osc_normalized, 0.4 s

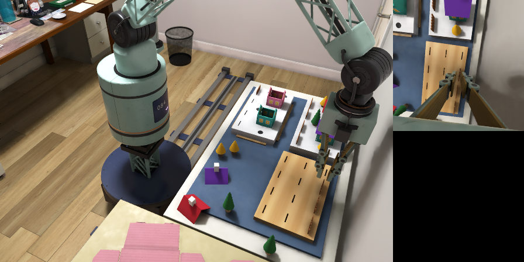R 853 -253 899, -2 2 -100, 100 -1 -2, 16. Camera 808 -1013 1629, -33 68 -66, 90 44 0

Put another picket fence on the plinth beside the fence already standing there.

[0.013, -0.011, -0.085, 0.000, 0.000, 0.000, 0.82]
